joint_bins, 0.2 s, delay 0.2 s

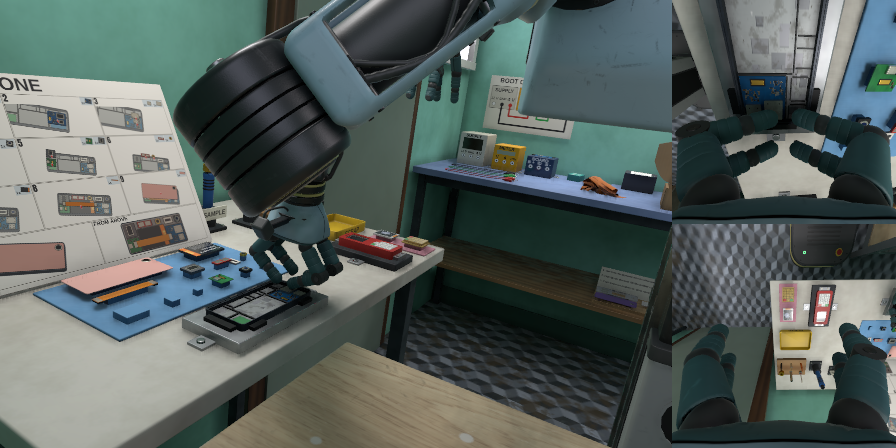R joints -9 126 16 130 122 -72 -47, 355 -271 1122, 0 0 -100, 0 100 0, 112, tips 19 -66 131, 19 66 131, -19 66 131, -19 -66 131. L joints 36 39 -70 111 -135 83 66, 376 107 835, 7 -7 -99, 100 2 7, 11, tips 19 14 110, 19 -13 107, -19 -13 109, -19 14 109. Torso joints 775. Base. Camera -9 659 1119, 49 -83 -26, -84 -53 11

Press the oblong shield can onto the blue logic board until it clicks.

127 128 128 127 128 128 128 255 128 128 128 128 128 128 128 128 128 128 128 128 128 128 128 127 128 127 128 32 128 128 128 128 126 131 128 128 128 128 128 128 128 128 128 128
